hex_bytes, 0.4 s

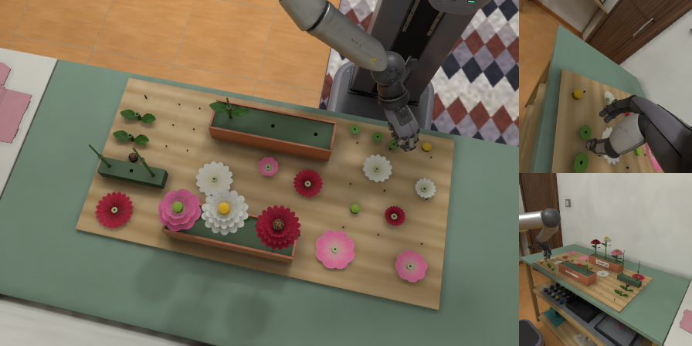R 317 1011 438, 0 100 0, 54 0 -84, 39, tips 12 14 105, 20 65 106, 5 66 106, -8 34 55. Base. Camera 1859, -1 95 32, 100 1 0

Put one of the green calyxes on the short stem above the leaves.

7FF812976800800800835800800800800800800800800800800800800800800800
